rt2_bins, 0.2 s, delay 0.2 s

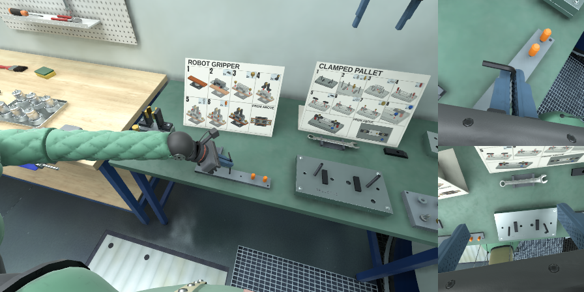R 860 -350 1328, 0 0 -100, 0 -100 0, 110. L 574 40 948, 26 -72 -64, -94 -35 0, 5. Base. Head 8 49. Camera 141 11 1556, 64 10 -76, 15 -99 0

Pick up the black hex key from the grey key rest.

0 128 128 128 128 128 128 0 128 128 125 128 128 128 254 128 128 128 128 128
